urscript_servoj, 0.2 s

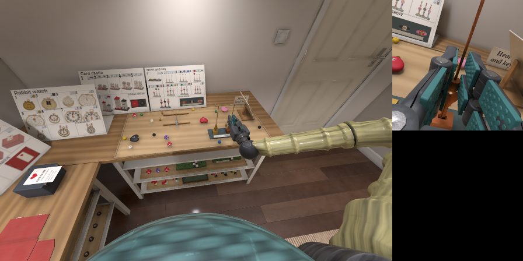R joints 104 64 44 133 -24 70 118, 715 -286 124, 100 2 -10, 2 -100 0, 12. Torso joints 577. Base. Head -7 45. Camera 131 -11 653, 70 -9 -71, -12 -99 0
servoj([1.8109, 1.1128, 0.7707, 2.3200, -0.4222, 1.2218, 2.0648])
rq_move(227)
set_torso([0.577])
set_base([0.000, 0.000, 0.0000])
set_head([-0.1229, 0.7855])

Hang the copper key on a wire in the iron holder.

servoj([1.8032, 1.1078, 0.7703, 2.3109, -0.4289, 1.2221, 2.0724])
rq_move(254)
